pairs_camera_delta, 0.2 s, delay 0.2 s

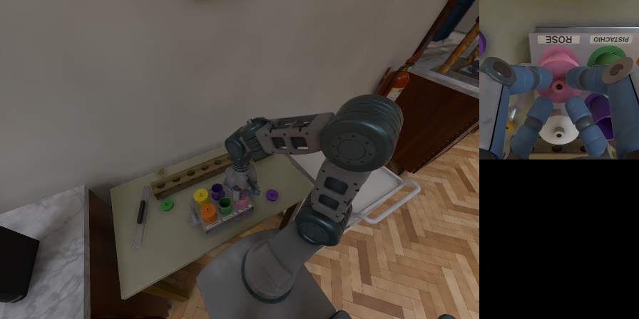R 5 124 710, 0 65 76, -96 -21 19, 26, tips 0 -23 157, 22 0 157, 0 22 157, -23 0 157. Base. Camera 752, 0 -65 -76

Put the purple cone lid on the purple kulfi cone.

position x=+2 y=-6 z=-6 grip=+27 thumb thumb_x=+0 thumb_y=-19 thumb_z=+1 index index_x=+19 index_y=+0 index_z=+1 middle middle_x=+0 middle_y=+19 middle_z=+0 ring ring_x=-18 ring_y=+0 ring_z=+1 | base forward=+0 left=+0 turn_left=+0.0
